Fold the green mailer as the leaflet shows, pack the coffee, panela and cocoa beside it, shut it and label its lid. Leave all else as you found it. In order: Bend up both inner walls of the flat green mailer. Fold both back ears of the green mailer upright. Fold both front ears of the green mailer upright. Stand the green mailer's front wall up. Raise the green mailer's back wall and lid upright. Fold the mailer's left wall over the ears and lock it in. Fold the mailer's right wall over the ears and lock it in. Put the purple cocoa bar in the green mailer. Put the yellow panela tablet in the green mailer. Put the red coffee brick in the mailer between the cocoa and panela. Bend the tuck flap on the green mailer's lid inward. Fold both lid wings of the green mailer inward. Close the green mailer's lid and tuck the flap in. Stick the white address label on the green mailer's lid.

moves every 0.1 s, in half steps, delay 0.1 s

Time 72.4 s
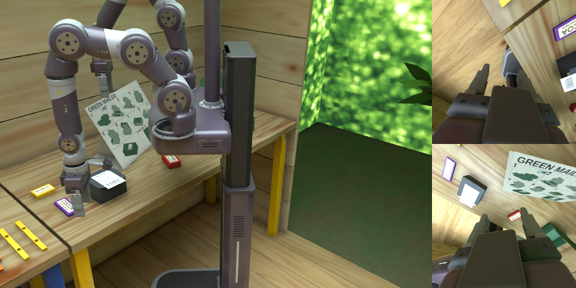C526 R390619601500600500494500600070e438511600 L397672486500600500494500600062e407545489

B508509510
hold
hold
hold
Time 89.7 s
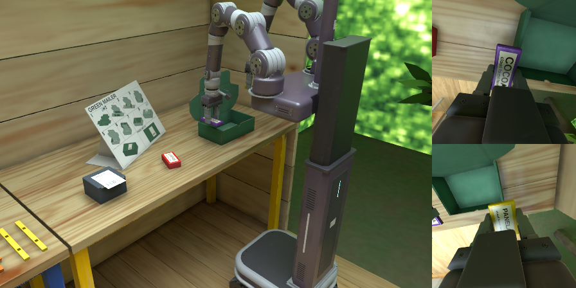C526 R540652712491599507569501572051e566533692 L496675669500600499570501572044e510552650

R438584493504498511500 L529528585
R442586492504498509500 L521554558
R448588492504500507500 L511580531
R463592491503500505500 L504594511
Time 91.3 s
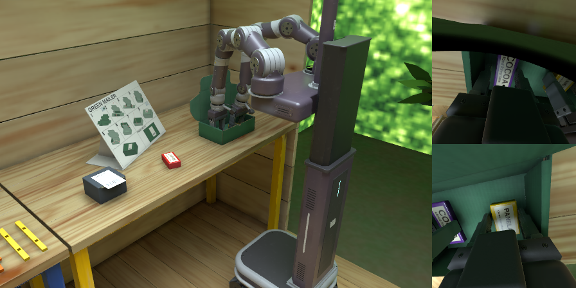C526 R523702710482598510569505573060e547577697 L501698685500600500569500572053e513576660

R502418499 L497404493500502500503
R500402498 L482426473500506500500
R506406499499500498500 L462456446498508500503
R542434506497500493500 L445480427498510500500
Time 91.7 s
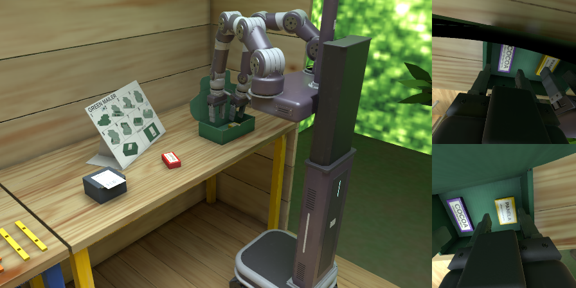C526 R524684710482598511569505573060e551558695 L498679681500600501571499570059e511557653

R582464511496500489500 L437492417498512500503
R602480514495500486500 L436498417500512502500
R605482515493500486500 L436498415500512502500
R607484515493502488500 L436498413500512502500
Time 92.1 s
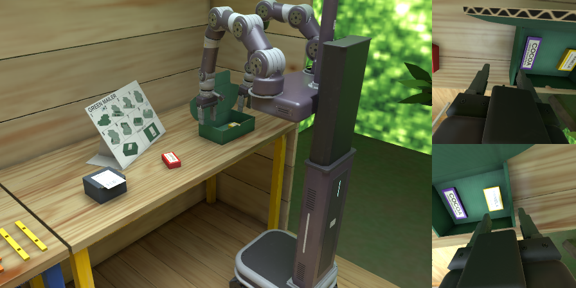C526 R537677713488599508569502573060e558552699 L487677666500600501576499565062e503554646

R607482515491502487500 L435498412500510502505
R605480517491500487500 L435500412498510500500
R597482515490500489500 L434500414498512500503
R559488512493500494500 L436500415498512501500
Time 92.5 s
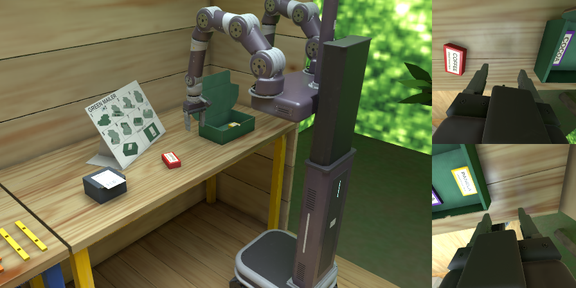C526 R560673716497600503569500572060e569547707 L473677648501600501581499558067e491553633

R521494505 L436500413500510502500
Re523506473 L435500412500510502500
Re522506470 L434502414498512501504
Re522506470 L444516423498512501500
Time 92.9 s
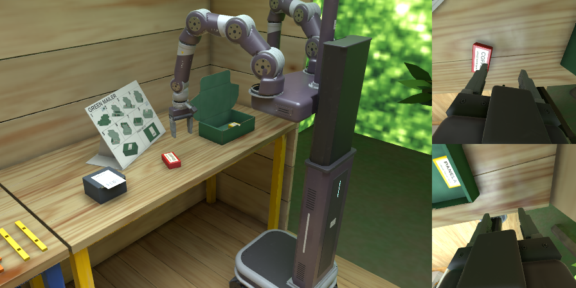C526 R567672718500600500569500572060e573545711 L459677630501600501586499551070e482554619

Re522506470 L455530440500510502500
Re521506472 L475522465500506502500
Re521506472
Re521506472 L500498498
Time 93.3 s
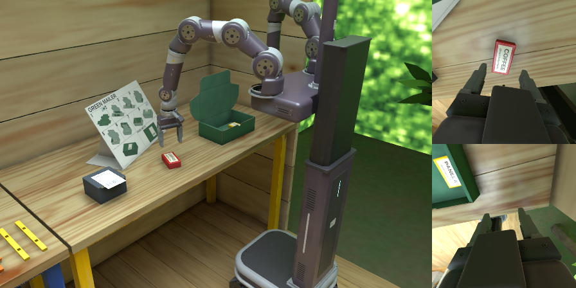C526 R567672718500600500569500572060e574545711 L450682618501600501589499545074e476560610

Re521506472
Re521506472
Re521506472
Re521506472
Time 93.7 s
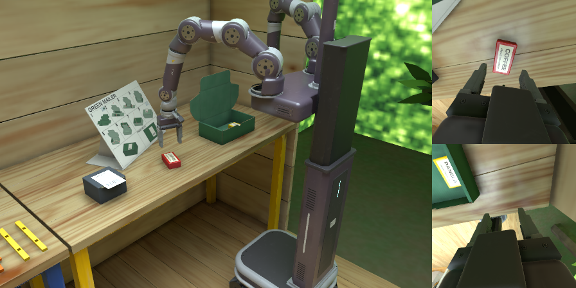C526 R567672718500600500569500572060e574545711 L450682618500600500589500545074e476560610

R504498501 L502498500
Re521506474
Re519506474
Re519508472
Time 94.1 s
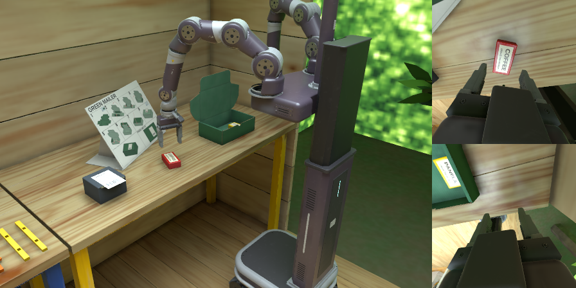C526 R567672718500600500569500572060e574545711 L450682618500600500589500545074e476560610

Re519508472
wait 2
L502524499500502500500
L502550499
R500500498 L502560499
L502558500
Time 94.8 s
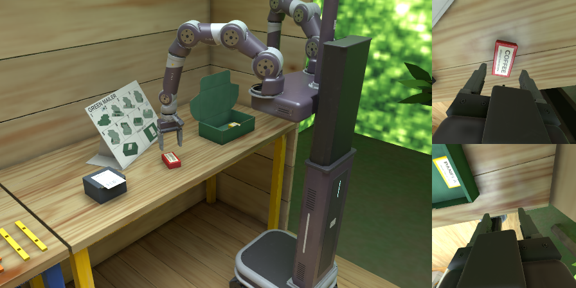C526 R567672718500600500569500572060e573545711 L450689618501600500590499544074e474568611

L502556500
L502554499
L502544499
L502530499
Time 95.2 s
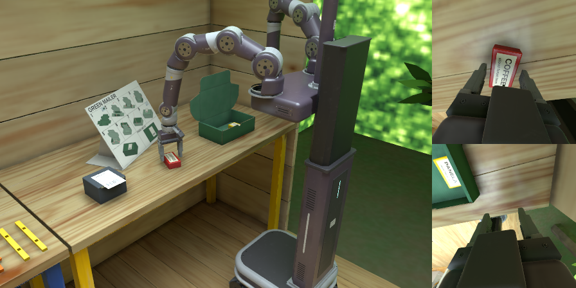C526 R567672718500600500569500572060e573545712 L450700618501600500590499544074e472577611

L502514500
hold
hold
L502496499500500500495
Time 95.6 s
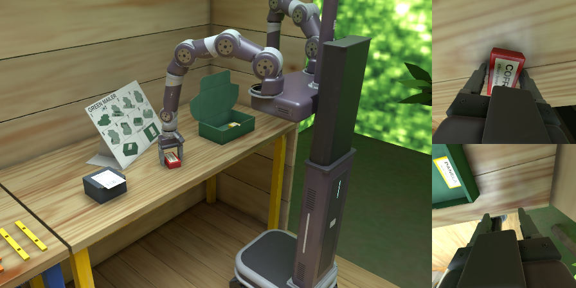C526 R567672718500600500569500572060e573545712 L450704618500600500590500544074e472581611

hold
L502498499500500500495
hold
L502498500500500500495
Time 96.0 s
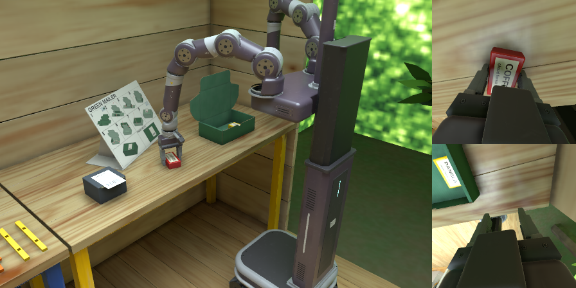C526 R567672718500600500569500572060e573545712 L450704618500600500590499544064e472581611

hold
L500498498500500502495
hold
L502494500500500500500
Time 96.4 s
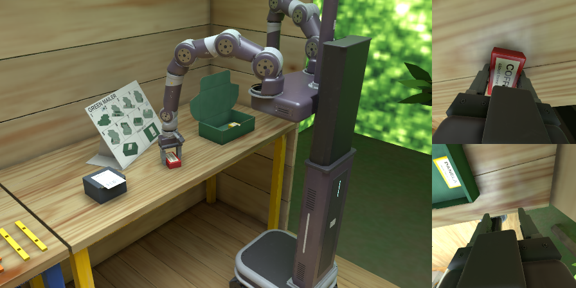C526 R567672718500600500569500572060e573545712 L450704618500600500590500544060e472581611

L502472500
L502444500
L502430499
L502424499
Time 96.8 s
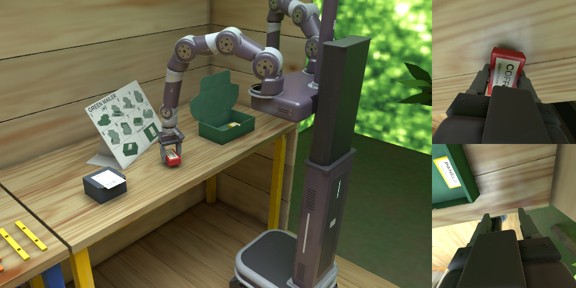C526 R567672718500600500569500572060e573545712 L450697618500600500590500544060e473571611

L502418499
L502416500
L502442500
hold
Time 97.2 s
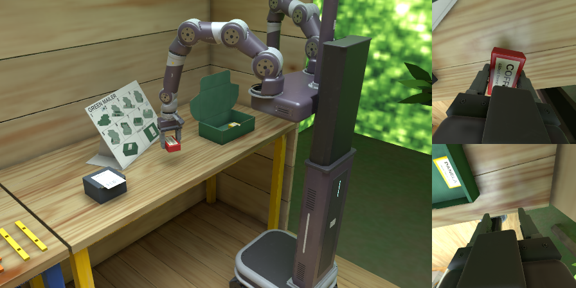C526 R567672718500600500569500572060e573545712 L450682618500600500590500544060e476560610

hold
hold
L530496536500496500500
L561494572500490500500
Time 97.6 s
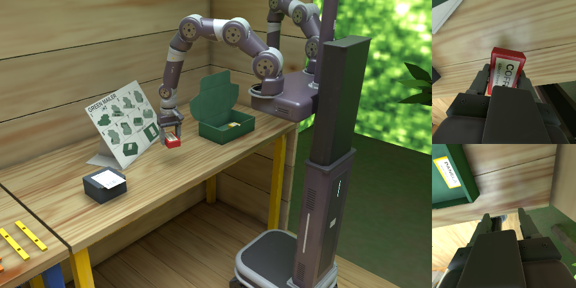C526 R567672718500600500569500572060e573545712 L450679618500600500590500544060e477558610

L573492589500490500500
L575494590502490500500
L576496588502488500500
L576496588502488499500
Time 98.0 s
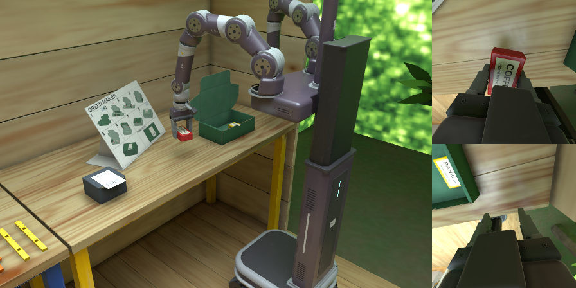C526 R567672718500600500569500572060e573545712 L463678635500600499586501551060e485555624

L574494587500488498500
L574494587500488498500
L574494587502490499500
L576494588502490499500
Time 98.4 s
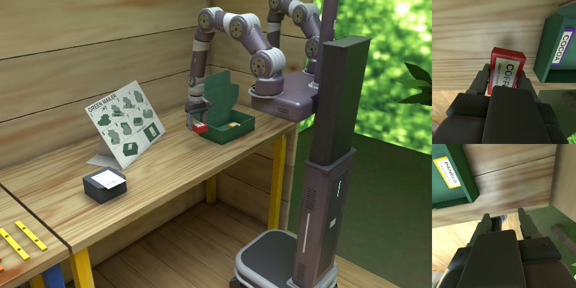C526 R567672718500600500569500572060e573545712 L478678654500600499581501558060e496554638

L574494587502488499500
L574496587500488498500
L573496589500488498500
L574494587502488499500
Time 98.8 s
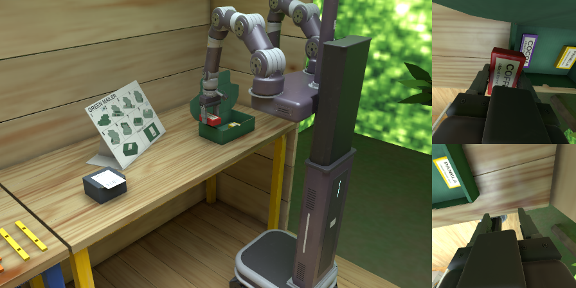C526 R567672718500600500569500572060e573545712 L494677673500600499576501565060e509555650

L572496587502490500500
L569508582500490500500
L555540564502492499500
L535576541502494499500
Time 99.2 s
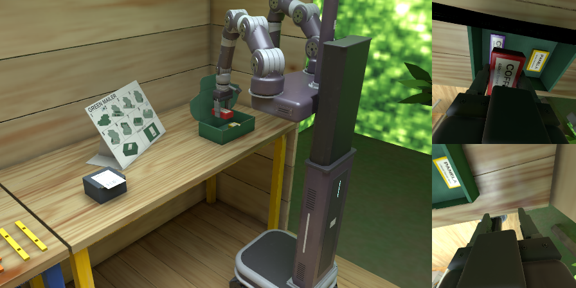C526 R567672718500600500569500572060e573545712 L509677692499600499571501571060e521560659

L516600518
L503602503
L500580498
L500550498
